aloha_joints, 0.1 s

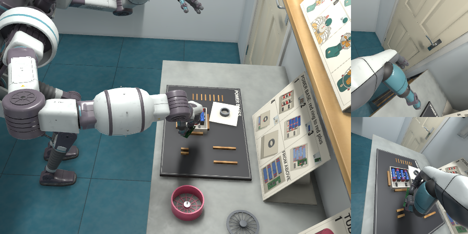R joints -4 102 36 93 125 -56 -47, 704 -539 105, 1 -1 -100, 68 73 0, 0, tips 24 43 133, 27 71 135, 9 55 79. L joints 91 32 -34 123 33 -98 132, 796 83 250, 55 -69 -46, -59 -72 37, 119, tips 21 14 152, 30 -130 154, 6 -130 154. Torso joints 282. Base. Camera 521 -1450 1131, 10 69 -72, 99 -10 4
[1.596, 0.564, -0.591, 2.140, 0.583, -1.713, 2.298, 1.00, 0.021, 0.014, 0.152, 0.030, -0.130, 0.154, 0.006, -0.130, 0.154, -0.069, 1.782, 0.624, 1.615, 2.177, -0.981, -0.817, 0.00, 0.024, 0.043, 0.133, 0.027, 0.071, 0.135, 0.009, 0.055, 0.079, 0.282, 0.000, 0.000, 0.000]

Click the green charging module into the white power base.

[1.596, 0.564, -0.591, 2.140, 0.584, -1.712, 2.298, 1.00, 0.021, 0.013, 0.152, 0.030, -0.130, 0.154, 0.006, -0.130, 0.154, -0.196, 1.872, 0.691, 1.496, 2.393, -1.128, -1.201, 0.00, 0.025, 0.050, 0.130, 0.028, 0.065, 0.132, 0.009, 0.055, 0.079, 0.282, 0.000, 0.000, 0.000]
